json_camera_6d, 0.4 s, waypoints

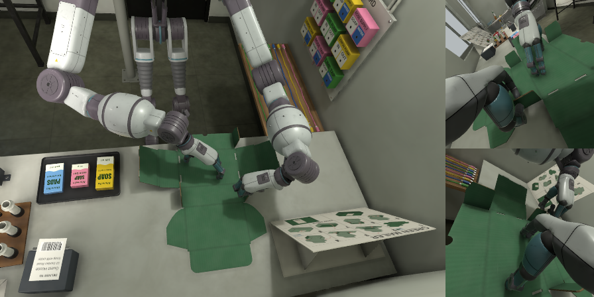R -77 70 1095, -14 51 85, 93 36 -7, 119, tips 22 -12 151, 30 129 154, 6 130 155. L 95 161 1036, -16 50 85, 97 -7 23, 6, tips 24 -38 133, 27 -75 135, 9 -54 93. Base. Camera 1005, 16 -49 -86
{"right": {"position": [-0.077, 0.070, 1.095], "rotation": [0.343, -0.780, 0.524, 0.929, 0.364, -0.066], "gripper": 0.119, "thumb": [0.022, -0.012, 0.151], "index": [0.030, 0.129, 0.154], "middle": [0.006, 0.130, 0.155]}, "left": {"position": [0.095, 0.161, 1.036], "rotation": [-0.176, -0.863, 0.474, 0.971, -0.073, 0.228], "gripper": 0.006, "thumb": [0.024, -0.038, 0.133], "index": [0.027, -0.075, 0.135], "middle": [0.009, -0.054, 0.093]}, "base": [0.000, 0.000, 0.000]}

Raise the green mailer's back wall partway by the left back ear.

{"right": {"position": [-0.080, 0.076, 1.109], "rotation": [0.348, -0.784, 0.514, 0.924, 0.380, -0.045], "gripper": 0.119, "thumb": [0.026, -0.009, 0.152], "index": [0.030, 0.129, 0.154], "middle": [0.006, 0.134, 0.155]}, "left": {"position": [0.094, 0.165, 1.041], "rotation": [-0.177, -0.863, 0.474, 0.971, -0.074, 0.228], "gripper": 0.000, "thumb": [0.024, -0.043, 0.134], "index": [0.028, -0.067, 0.135], "middle": [0.009, -0.054, 0.093]}, "base": [0.000, 0.000, 0.000]}
